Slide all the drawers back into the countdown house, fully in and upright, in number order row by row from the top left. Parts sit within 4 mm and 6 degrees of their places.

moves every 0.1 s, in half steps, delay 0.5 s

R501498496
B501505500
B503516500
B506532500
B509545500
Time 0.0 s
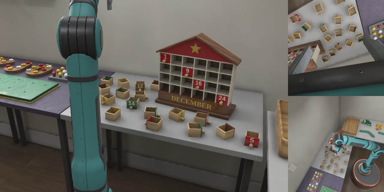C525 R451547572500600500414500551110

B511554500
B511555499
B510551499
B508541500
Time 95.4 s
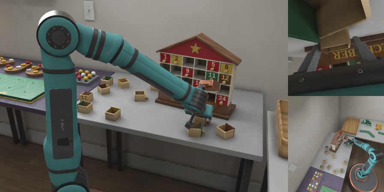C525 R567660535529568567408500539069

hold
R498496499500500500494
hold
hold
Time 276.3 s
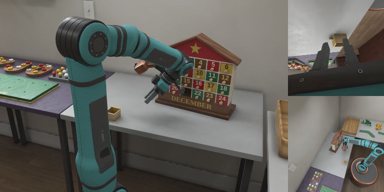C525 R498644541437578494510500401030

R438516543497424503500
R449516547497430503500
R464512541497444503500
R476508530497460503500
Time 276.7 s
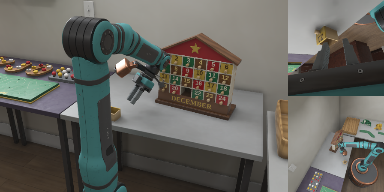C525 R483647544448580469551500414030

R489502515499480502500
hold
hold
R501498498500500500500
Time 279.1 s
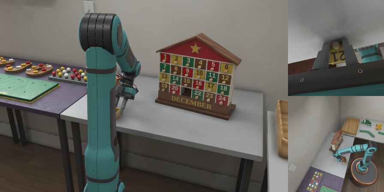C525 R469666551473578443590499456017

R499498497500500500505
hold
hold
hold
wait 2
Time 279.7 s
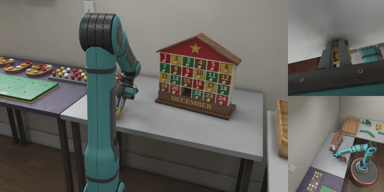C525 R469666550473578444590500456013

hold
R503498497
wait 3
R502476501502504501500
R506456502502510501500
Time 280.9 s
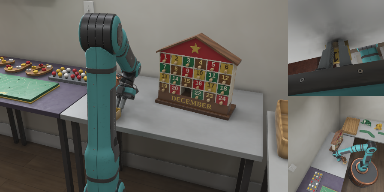C525 R469664551472578444589500455012

R542488482502576501500
R546490487500574500500
R551490491500574500500
R556490495500576500500
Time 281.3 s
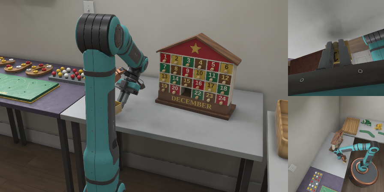C525 R472657549460578452576499435012

R560488496502576501500
R561488499501576503500
R563488501501576503500
R563490501501576503500
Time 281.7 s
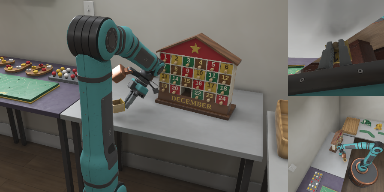C525 R481654546441578480532500405012

R563490501502576501500
R563492499504576501500
R563492499504576501500
R563492499504576501500
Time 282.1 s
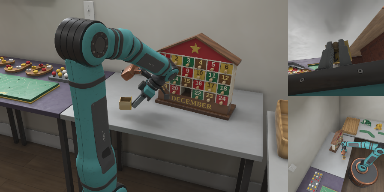C525 R490653546437578506490500401012

R565492502504576501500
R565492502506576502500
R566492502506576500500
R566494502506576500500
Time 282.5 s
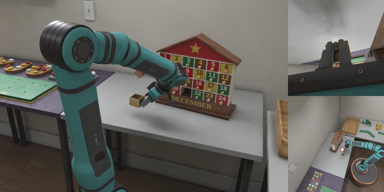C525 R502651546446576536445500417012

R569494501509576499500
R569496501509576499500
R570496499509576497500
R569498501512572495500
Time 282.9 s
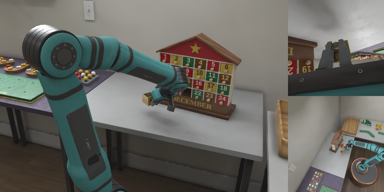C525 R514650547467574559412499452012

R565500500513568494500
R552500500510552495500
R535498501506536496500
R518498502503518497500
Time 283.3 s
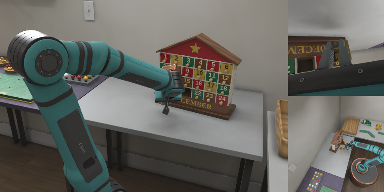C525 R527650547498571571400499498012

R506498500
R501498498501502498500
hold
hold
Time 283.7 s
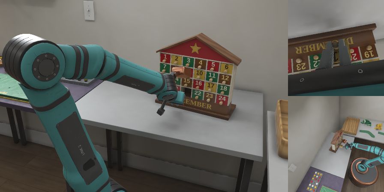C525 R539650547530566569408499540012

R506496514
R514496530497500501500
R523496545
R527496553500500500500
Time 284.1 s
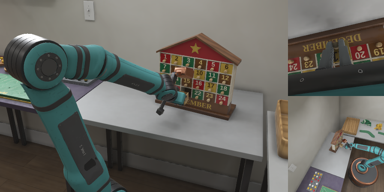C525 R542650547536564568412500547012

R523492547508500496500
R516490535513500492500
R510490522515500492500
R510492516515500492500
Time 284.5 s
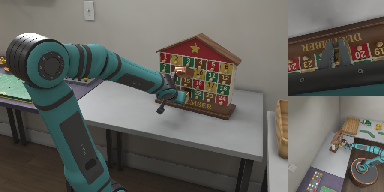C525 R543650550536565567412500547012

R510492516513500494500
R508494515513500494500
R506494514510500495500
R508496515510500495500
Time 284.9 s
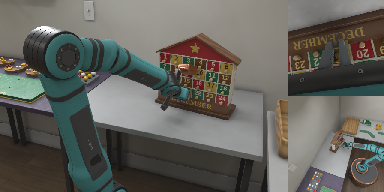C525 R547649558538561570412500547013

R508496515513500494500
R510498516513500494500
R508496513511500493500
R507496511508500494500
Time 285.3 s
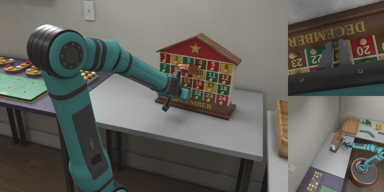C525 R549648561540555574412500547013

R504496508
R503498503503500499517
hold
hold
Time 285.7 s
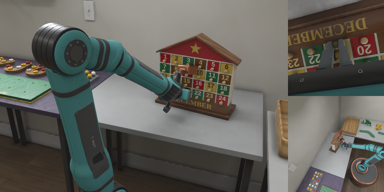C525 R551648565542547578412500547013

R498496499
hold
hold
hold
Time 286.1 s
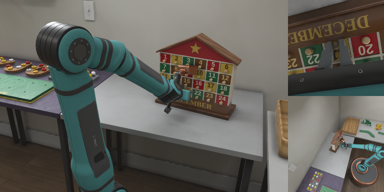C525 R552648566543544579412500547025

hold
hold
hold
R498498499
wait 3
R488494477
R476492457
R469486440497500501500
R469486440494498504500
R475488448490498505500
R480490458487498506530
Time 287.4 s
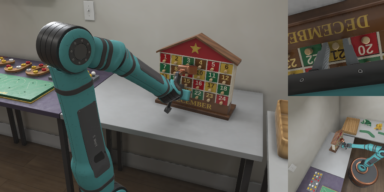C525 R552648566543544579412500547030

R482490465487498506500
R483488467487498506500
R483488467485500508500
R483486469485502508500
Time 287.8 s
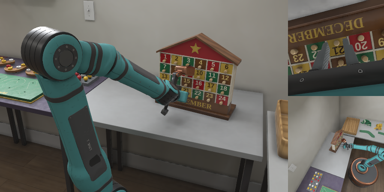C525 R547646558542545579412500547030

R483486469483502507500
R483488474485504508500
R488490479487504506500
R494494487
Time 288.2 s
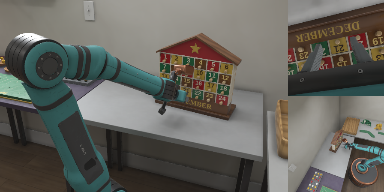C525 R543645551539553576411500545060

hold
hold
hold
hold
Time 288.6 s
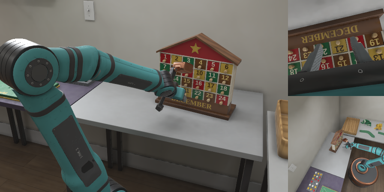C525 R540642545537562570411500546060

hold
hold
hold
hold
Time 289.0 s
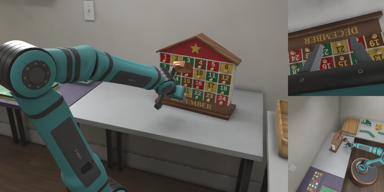C525 R540642544536564567412500548060

hold
hold
hold
hold
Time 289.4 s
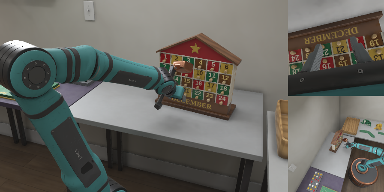C525 R540642544536564567412500548060

hold
hold
hold
hold
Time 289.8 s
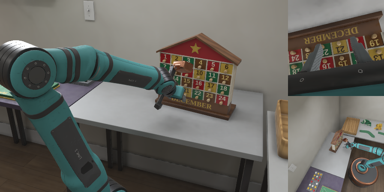C525 R540642544536564567412500548060

done
